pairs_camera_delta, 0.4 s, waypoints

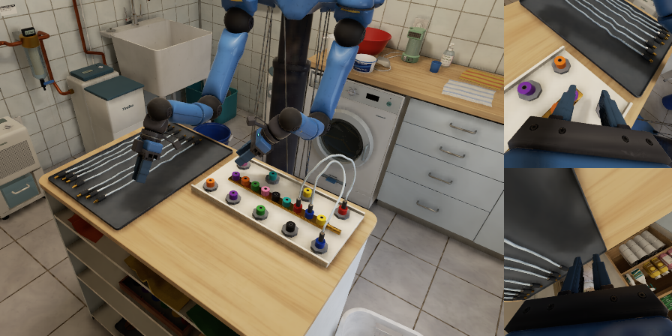R -354 30 1149, -30 95 5, 62 24 -75, 20. L -39 -38 1265, -72 53 45, 6 -59 80, 44. Base. Camera 820, 5 -80 -60

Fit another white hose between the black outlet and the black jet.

R: position x=-116 y=+3 z=+3 rotation rx=+3.0 ry=-21.7 rz=+9.2 | L: position x=-78 y=-14 z=+43 rotation rx=-0.6 ry=+9.6 rz=+8.5
